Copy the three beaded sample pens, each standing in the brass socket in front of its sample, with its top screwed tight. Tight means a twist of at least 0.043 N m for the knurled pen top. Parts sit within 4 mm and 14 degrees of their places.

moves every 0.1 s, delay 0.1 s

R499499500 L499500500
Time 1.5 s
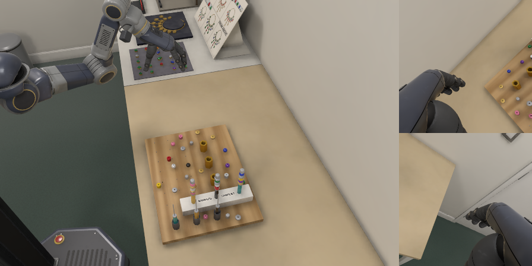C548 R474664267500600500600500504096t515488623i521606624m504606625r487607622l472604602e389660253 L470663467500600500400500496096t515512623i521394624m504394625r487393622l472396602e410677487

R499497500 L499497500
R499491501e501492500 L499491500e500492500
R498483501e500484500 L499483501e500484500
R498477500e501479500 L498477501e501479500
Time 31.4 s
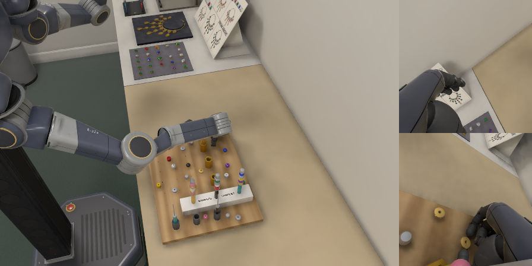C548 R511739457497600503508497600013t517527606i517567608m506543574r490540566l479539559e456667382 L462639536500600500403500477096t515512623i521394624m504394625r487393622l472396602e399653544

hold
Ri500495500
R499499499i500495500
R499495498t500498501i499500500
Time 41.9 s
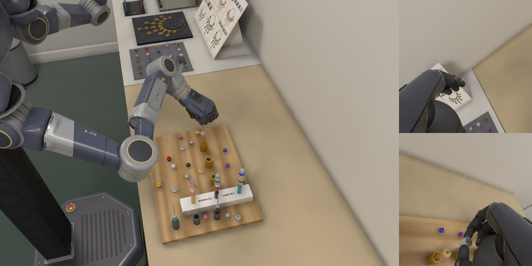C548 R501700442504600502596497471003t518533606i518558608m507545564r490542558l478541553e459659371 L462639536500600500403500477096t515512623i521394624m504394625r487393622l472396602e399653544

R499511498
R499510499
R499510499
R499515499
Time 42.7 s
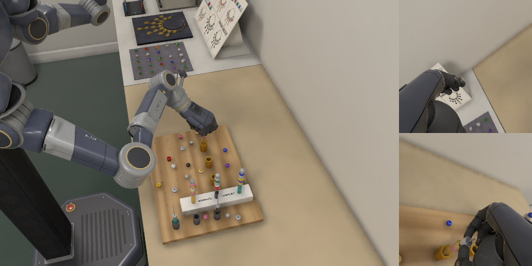C548 R501713442504600502596497471003t518533606i518558608m507545564r490542558l478541553e457665371 L462639536500600500403500477096t515512623i521394624m504394625r487393622l472396602e399653544

hold
hold
Rt500501499i501496498
Rt500501500i500499500
Rt500499500i500501500
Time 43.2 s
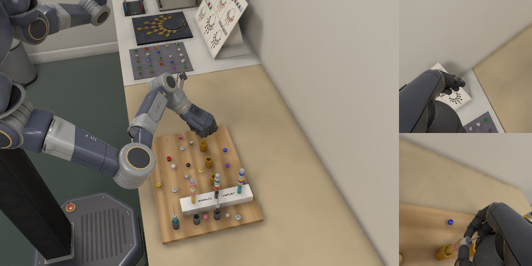C548 R501715442504600502596497471003t518533606i518558608m507545564r490542558l478541553e457665371 L462639536500600500403500477096t515512623i521394624m504394625r487393622l472396602e399653544

Rt500497500i500502500
Rt500496500i500503500
Rt500495501i500504499
Rt499496500i499507499m500499504r500500502l500500502
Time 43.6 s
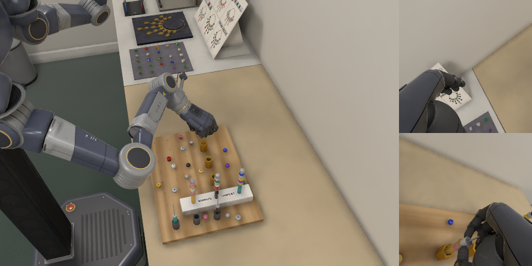C548 R501715442504600502596497471007t518531606i518561609m507545564r490542558l478541553e457665371 L462639536500600500403500477096t515512623i521394624m504394625r487393622l472396602e399653544

Ri499505499m500499507
Rm500499507r500499506l501498505
Rm499500505
R499499499m499500503r500499505l501499504
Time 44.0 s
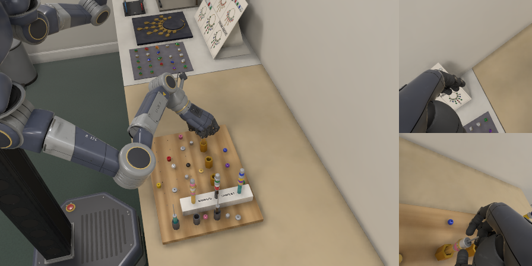C548 R501715442504600502596497471013t517527606i517567608m507543571r490541560l478540555e457665371 L462639536500600500403500477096t515512623i521394624m504394625r487393622l472396602e399653544

R499494499r500500502
R499487500r500500502
R498479503m500500501l500500501
R497474510
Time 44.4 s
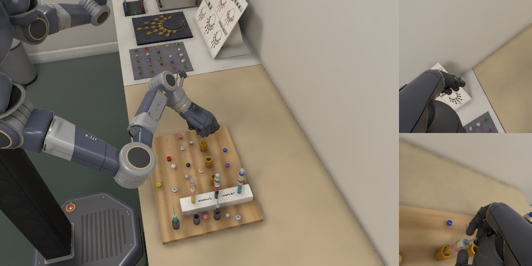C548 R501712442504600502596497471013t517527606i517567608m506543573r490540565l479539559e457665371 L462639536500600500403500477096t515512623i521394624m504394625r487393622l472396602e399653544

R494484522e506489522
R492499532e503494531
R491520535e498503535
R491537533e493511533
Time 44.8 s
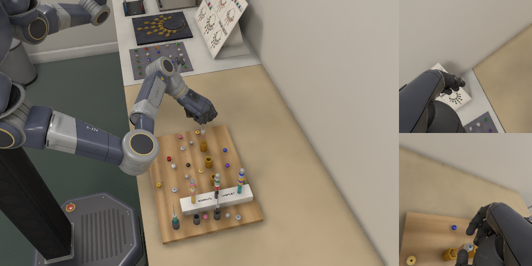C548 R498706452504600502596497471013t517527606i517567608m506543574r490540566l479539560e459661380 L462639536500600500403500477096t515512623i521394624m504394625r487393622l472396602e399653544

R493546522e489516524
R496547511e489516515
R498536503
R499522499
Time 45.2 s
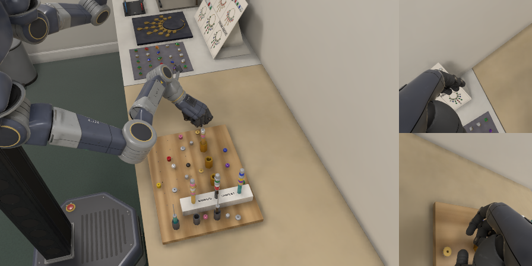C548 R496725462504600502596497471013t517527606i517567608m506543574r490540566l479539560e455667391 L462639536500600500403500477096t515512623i521394624m504394625r487393622l472396602e399653544

R499510498
hold
hold
R499503499
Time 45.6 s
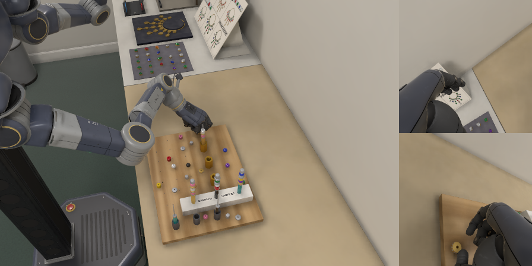C548 R496731462504600502596497471013t517527606i517567608m506543574r490540566l479539560e453669392 L462639536500600500403500477096t515512623i521394624m504394625r487393622l472396602e399653544

R499508499
R498513499
R498515499
R499513499
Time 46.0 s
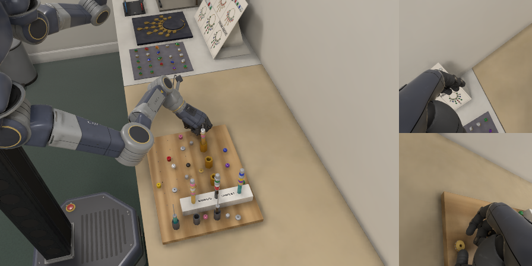C548 R495736462504600502596497471013t517527606i517567608m506543574r490540566l479539560e452671393 L462639536500600500403500477096t515512623i521394624m504394625r487393622l472396602e399653544

R500508499
R499504499
hold
hold
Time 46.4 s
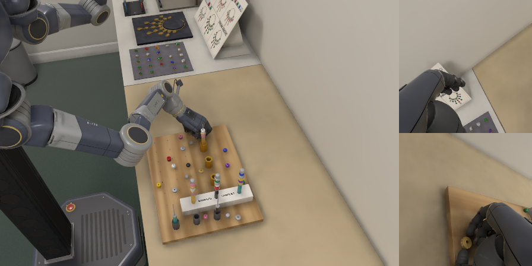C548 R495739463504600502596497471013t517527606i517567608m506543574r490540566l479539560e451672393 L461639536500600500403500477096t515512623i521394624m504394625r487393622l472396602e399653544

Rt500500501
Rt500503501i500496500
Rt501504501i501495500
hold
Rt501503500i501495500
R500500498t500502500i500495500
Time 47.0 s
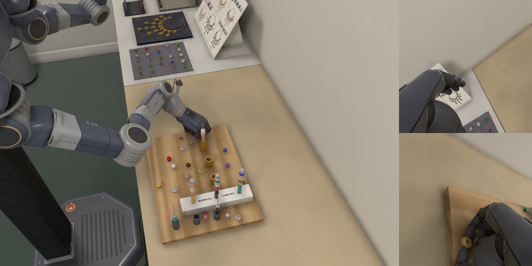C548 R495739463504600502596497471008t517530606i518563608m506543574r490540566l479539560e451672393 L461639536500600500403500477096t515512623i521394624m504394625r487393622l472396602e399653544

R500496498t500502500i500495500
R500489498t500499500i500499499
R499478499t500501499i500498498m500500498r500500498l500500498e506491496
R499467498t500502498m500500497r500500497l501500497e509487494
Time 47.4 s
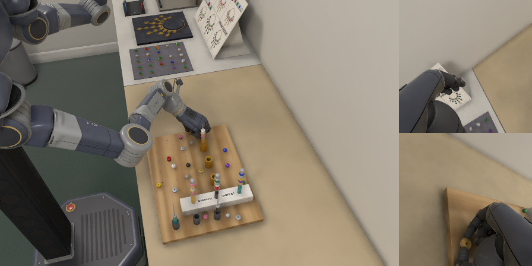C548 R495737463504600502596497471006t517531607i518560608m506543574r490540566l479539560e452672393 L462639536500600500403500477096t515512623i521394624m504394625r487393622l472396602e399653544

R501453494t501504499i501496499e511484490
R502444488m500500497r500500497l501501497e512481485
R505443478t500503499m500500497r500500497e512480477
R507448468t499504499i500495498m500500497l500500498e510483471
